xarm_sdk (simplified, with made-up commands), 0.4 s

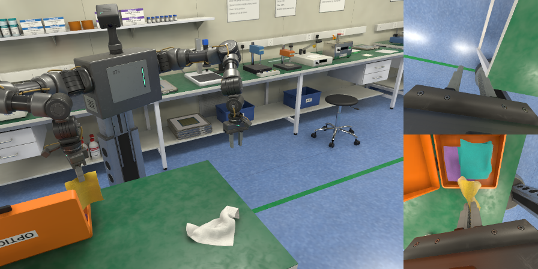R 371 -407 195, 0 0 -100, -99 14 0, 4. L 574 256 133, 0 0 -100, -37 -93 0, 35. Base. Camera 1352 -677 777, -66 61 -43, 70 71 -6
right.set_servo_cartesian([370.7, -406.6, 195.2, -179.9, 0.1, -98.1])
right.set_gripper_position(27)
left.set_servo_cartesian([574.2, 256.2, 132.8, -180.0, -0.2, -22.0])
left.set_gripper_position(267)
base.move(0.0, 0.0, 0.0)

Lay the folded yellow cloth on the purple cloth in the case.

right.set_servo_cartesian([334.0, -457.5, 183.8, -180.2, -0.1, -107.3])
right.set_gripper_position(0)
left.set_servo_cartesian([574.3, 256.5, 132.4, -180.0, -0.1, -22.0])
base.move(0.1, 0.0, 0.0)
